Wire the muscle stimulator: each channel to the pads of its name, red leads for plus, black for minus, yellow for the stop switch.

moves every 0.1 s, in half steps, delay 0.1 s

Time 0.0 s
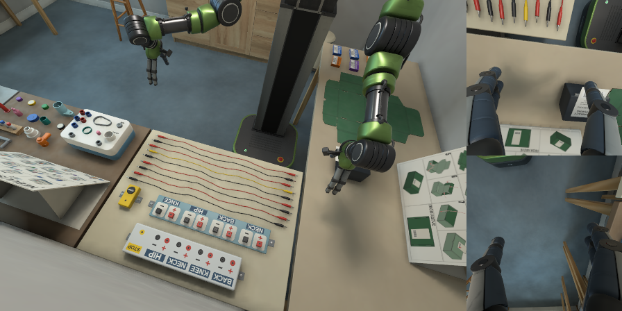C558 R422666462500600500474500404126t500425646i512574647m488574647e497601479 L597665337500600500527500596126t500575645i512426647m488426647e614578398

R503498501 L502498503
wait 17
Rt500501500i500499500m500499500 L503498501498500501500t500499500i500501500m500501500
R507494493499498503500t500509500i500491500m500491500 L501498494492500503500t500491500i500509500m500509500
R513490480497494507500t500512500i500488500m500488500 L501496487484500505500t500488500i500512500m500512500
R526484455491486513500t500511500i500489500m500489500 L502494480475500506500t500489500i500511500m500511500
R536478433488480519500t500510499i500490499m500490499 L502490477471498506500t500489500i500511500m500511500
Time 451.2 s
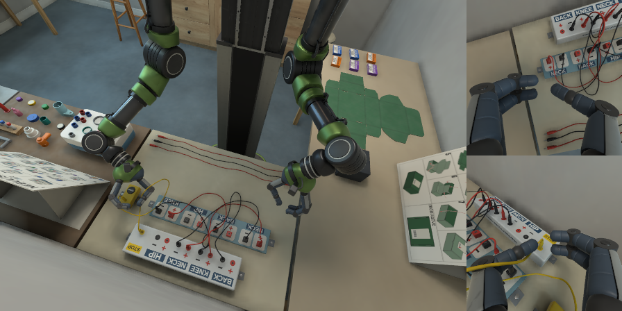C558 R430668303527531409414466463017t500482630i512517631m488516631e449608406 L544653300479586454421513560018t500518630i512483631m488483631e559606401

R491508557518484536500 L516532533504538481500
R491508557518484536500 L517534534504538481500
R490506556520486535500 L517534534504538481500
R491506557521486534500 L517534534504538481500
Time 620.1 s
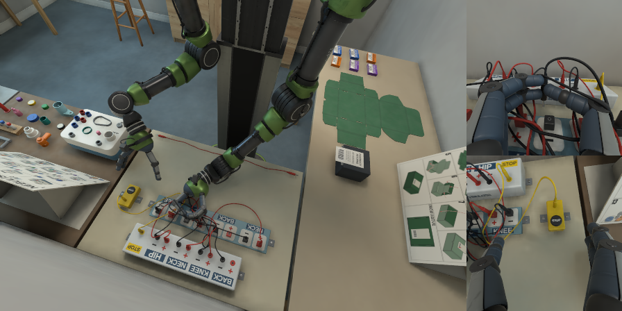C558 R423676338485581443404502528126t500425645i512574647m488574647e477618433 L470678297480493402402507520000t500508627i512491631m488491631e552622377

L585440515527498509500
L580460523534500505500
L571476526538502500500
L560490528540502496500
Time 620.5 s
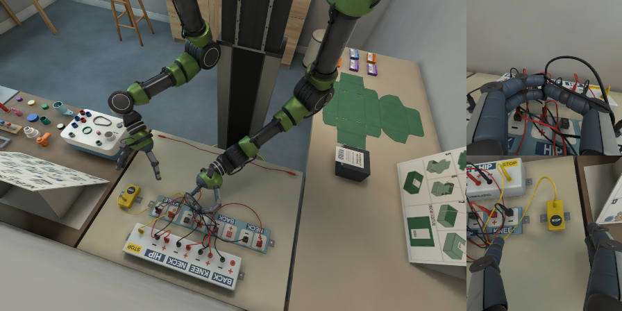C558 R423676338485580443404502528126t500425645i512574647m488574647e477618433 L483669300481509402402499519000t500508627i512491631m488491631e573622389

L556496529541502493500
L554498530541500493500
L555498527541498493500
L550500528543498494500
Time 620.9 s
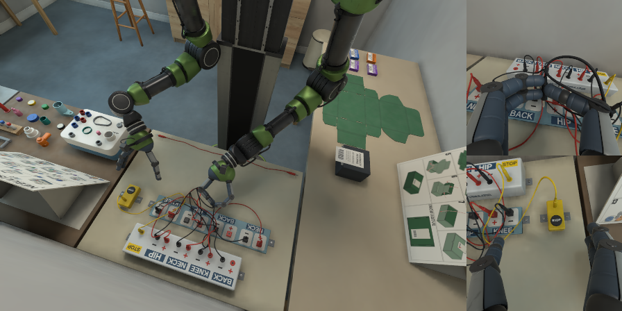C558 R423676338485580443404502528126t500425645i512574647m488574647e477618433 L493669305481533407402498520000t500508627i512492631m488491631e585618399

L544502529543500494500
L536508532542500492500
L530512533541502493500
L525514532540500492500
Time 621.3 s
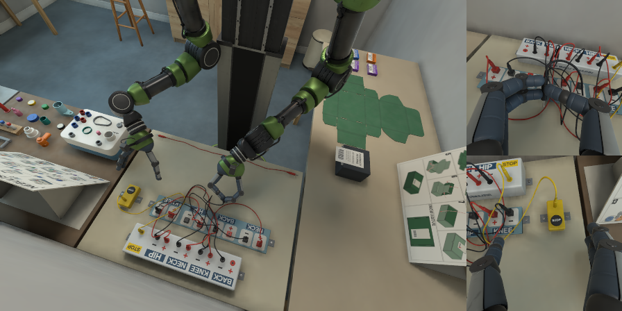C558 R424676338485580443404502528126t500425645i512574647m488574647e477618433 L501670310483556419402497519000t500508627i512492631m488491631e589615406

L523512533541500493500
L522512531541500493500
L523512533541502493500
L523514533542502492500
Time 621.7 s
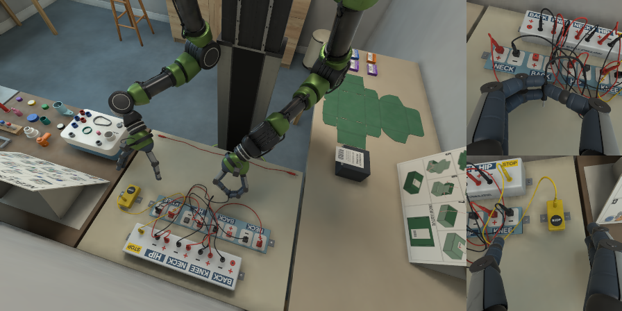C558 R423676338485580443404502528126t500425645i512574647m488574647e477618433 L504673315485572432402497518000t500508627i512492631m488491631e588614410

L521516534542502492500
L520518535542502492500
L517524539541504493500
L517528542540506492500
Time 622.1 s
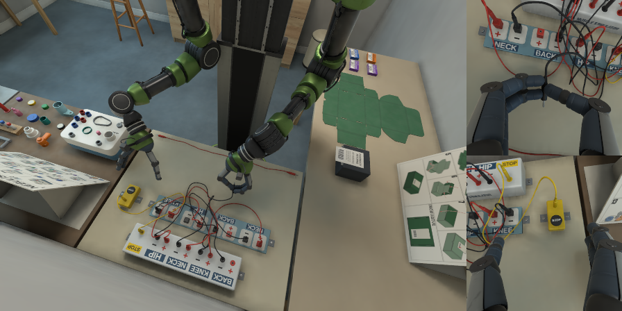C558 R423676338485580443404502528126t500425645i512574647m488574647e477618433 L509677322489589455402497519000t500508627i512492631m488491631e585615412

L515530543541508491500
L513532544541508491500
L512530542541508491500
L509522532529506494500
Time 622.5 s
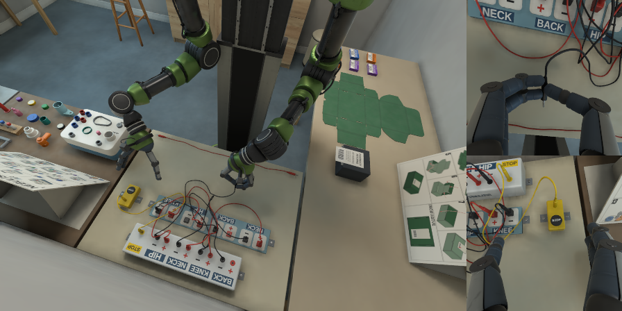C558 R423676338485580443404502528126t500425645i512574647m488574647e477618433 L511682330492597478403497523000t500508627i512492631m488491631e580617410

hold
hold
hold
hold
hold
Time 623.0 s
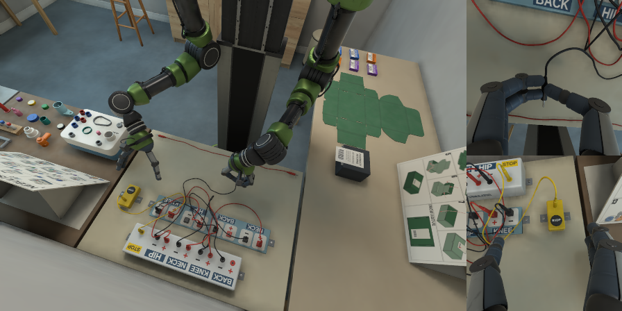C558 R423676338485580443404502528126t500425645i512574647m488574647e477618433 L512684333494599488403497524000t500509627i512492631m488491631e578618408

hold
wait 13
L499526506507504496500
L499552510514506492500t500484487i500516489m500518488
L497572514520508490500t500485488i500515490m500517489
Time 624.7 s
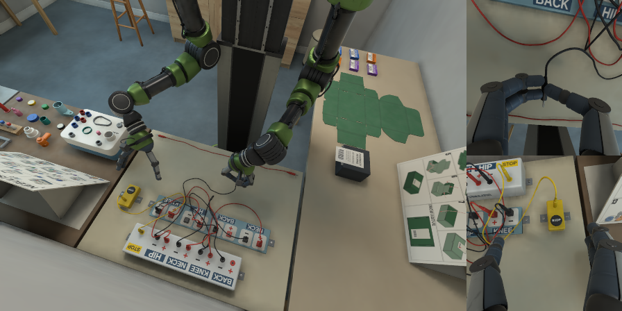C558 R423676338485580443404502528126t500425645i512574647m488574647e477618433 L512685334494599489403497525000t500509627i512492631m488491631e578618408

L497572514518508491500t500485489
L497562511513506494500t500486490i500514491m500516490
L500546507t500489492i500511493m500512493
L502526503t500496498i500504498m500504498
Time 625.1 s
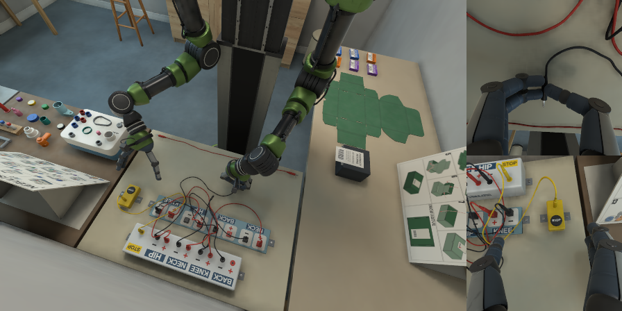C558 R423676338485581443404502528126t500425645i512574647m488574647e477618433 L512697336500600499404500529000t500509627i512492631m488492631e574620402

Lt500501500i500499500m500499500
Lt500503500i500493503m500498500
Lt500504500i500491503m500497500
Lt500505500i500491502m500495499
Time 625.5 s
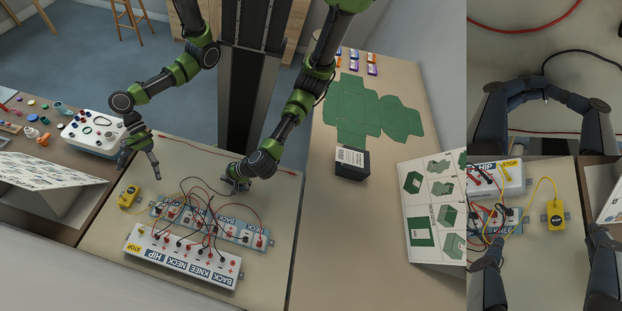C558 R423676338485580443404502528126t500425645i512574647m488574647e477618433 L512700336500600500404500529000t500509627i512495629m488491632e573620401

Lt500511501i500483502m500488499
Lt500509502i500483502m500490500
Lt500507502i500490501m500493500
Li500498500
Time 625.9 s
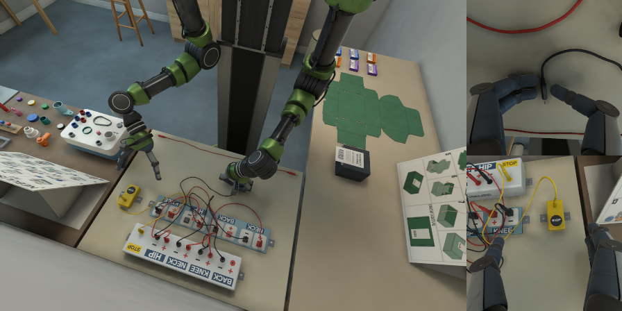C558 R423676338485581443404502528126t500425645i512574647m488574647e477618433 L512701336500600500404500529021t500519628i512480631m488481631e573620401

L500496500t500497501i500505500m500504500
L500480500
L500466500t500497500i500506500
L501468502t500496498i500504498m500503498
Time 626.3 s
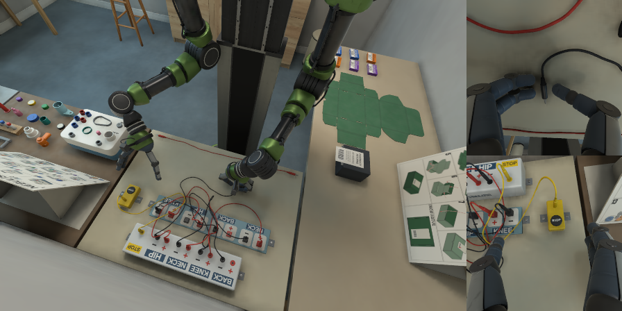C558 R423676338485580443404502528126t500425645i512574647m488574647e477618433 L512700336500600500404500529021t500519630i512480631m488482631e573620401

L499480503t500499500i500502500m500501500
Li500501500
Lt500501501
Lt500501500
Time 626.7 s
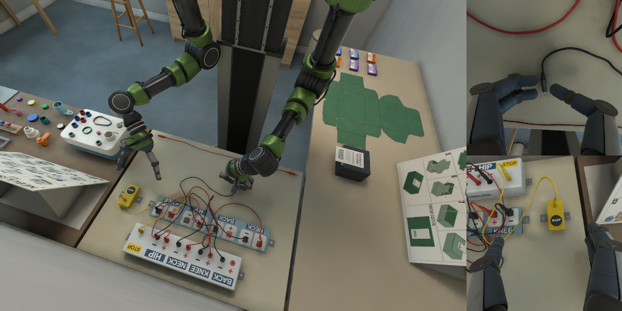C558 R423676338485580443404502528126t500425645i512574647m488574647e477618433 L512696336500600500404500529016t500516629i512483630m488484630e574620402

L501502502500498500500
L504506502500488500500
L506512506500478500500
L507514507500472500500
L507516507500472500500
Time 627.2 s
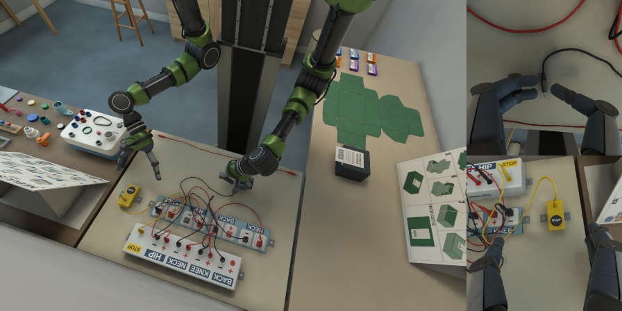C558 R423676338485581443404502528126t500425645i512574647m488574647e477618433 L512697336500600500403500524017t500518629i512484631m488484631e575620403

L505518504500480500500
L504522502
L501526502
L500526500
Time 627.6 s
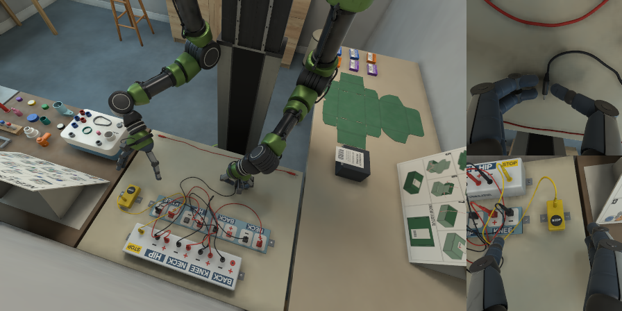C558 R423676338485580443404502528126t500425645i512574647m488574647e477618433 L513699337500600500401500511017t500518629i512484631m488484631e576619404

L501522502
L503520501t500497501i500504500m500505500
Li500505500
hold
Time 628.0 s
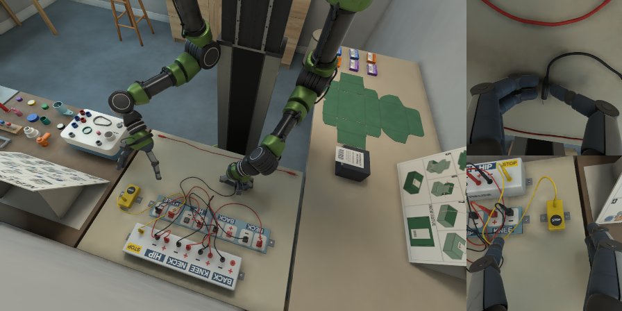C558 R423675338485580442404502528126t500425645i512574647m488574647e477618433 L513702337500600500401500511015t500516628i512484630m488484630e575619403

R501500497 L504518502t500498502i500504501m500504501
Lt500498502i500504501m500504501
Li500504501m500504501
Lt500503502i500504501m500499501
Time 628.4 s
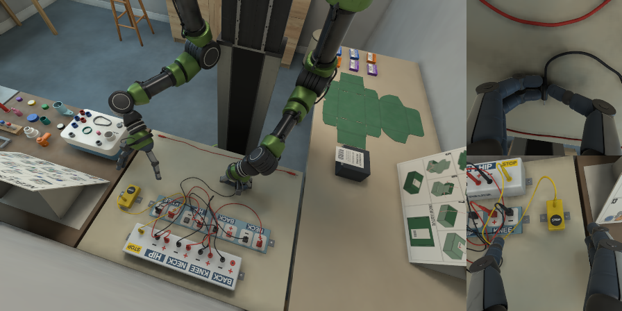C558 R423676338485580442404502528126t500425645i512574647m488574647e477618433 L512702337500600500401500511006t500513627i512489630m488490629e575619403

Lt500501501i500499500m500500501
Lt500499501i500500499m500501500
Lt500497499i500501499m500502499
Lt500497500
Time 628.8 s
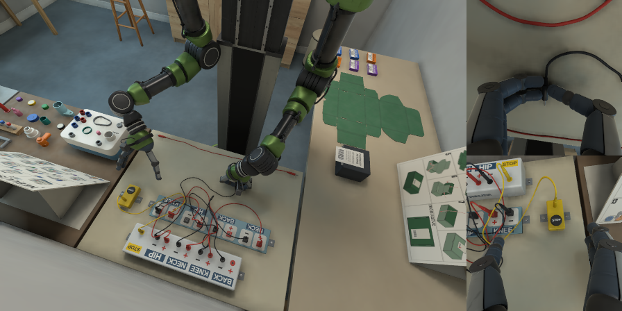C558 R424676338485580442404502528126t500425645i512574647m488574647e477618433 L512702337500600500401500511005t500513626i512491629m488491629e575619403

L505512504m500502500
L505506504
L505504504
L504502502
L504502502
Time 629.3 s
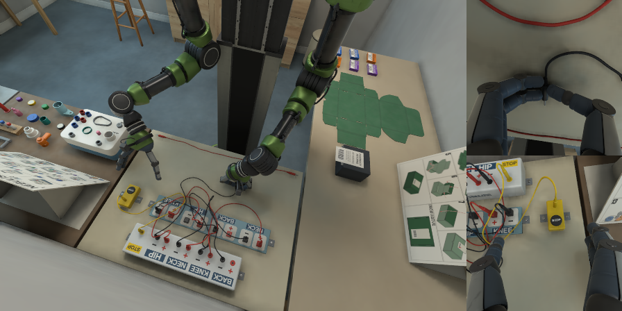C558 R423676338485580443404502528126t500425645i512574647m488574647e477618433 L512702337500600500401500511004t500512626i512491629m488491629e575619403

L504500502i500502500
L504498502m500502499
L502496503
L501490502t500497499i500503499m500503499
L501480502
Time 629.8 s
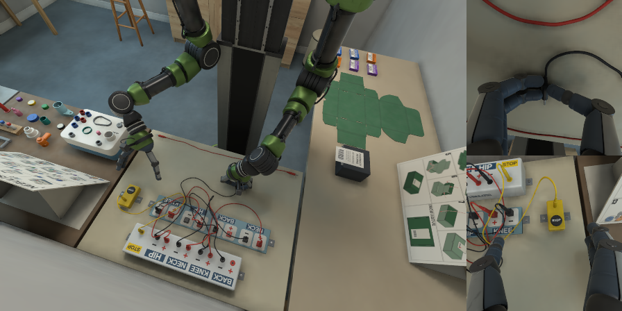C558 R424676338485580443404502528126t500425645i512574647m488574647e477618433 L513702337500600500401500511004t500512627i512491630m488491629e576619404

L501466502
L501456502
L500464500
hold
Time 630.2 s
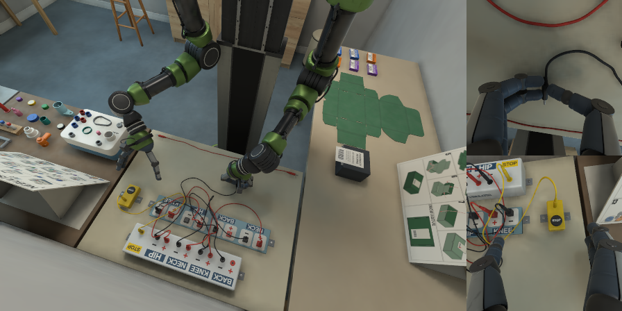C558 R424676338485580443404502528126t500425645i512574647m488574647e477618433 L513698337500600500401500511004t500512627i512491630m488491630e576619405

L500494500
hold
hold
L497492499496500500500t500491495i500507496m500507496
L495482496490500504500t500485489i500512492m500513492
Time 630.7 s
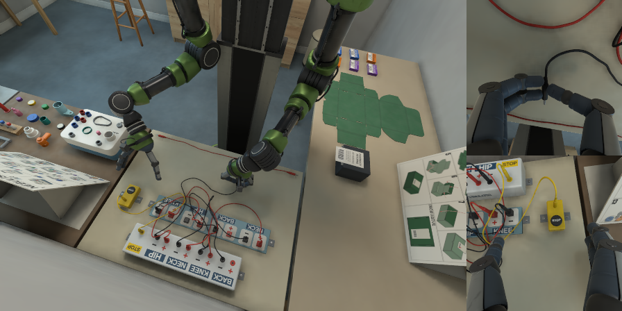C558 R423676338485580443404502528126t500425645i512574647m488574647e477618433 L513695337500600500401500511004t500512627i512491630m488491630e577619405

L491464489479500508500t500482486i500515490m500516490
L488450484471500511500t500484488
L483438480464502513500i500515490
L479432478461502513500
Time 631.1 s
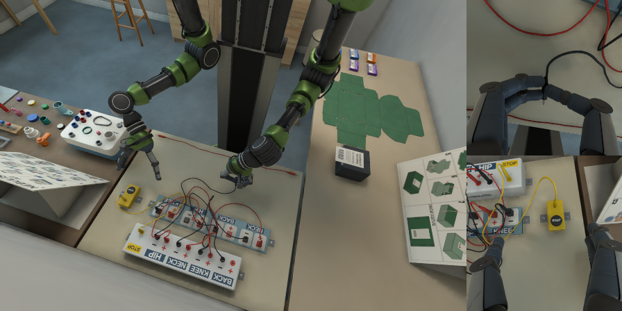C558 R423676338485581443404502528126t500425645i512574647m488574647e477618433 L512691336497600493401498511000t500509625i512492629m488492630e579617408

L475434475459502514500
L471440476459504514500
L465452475459506514500
L458462474458508512500
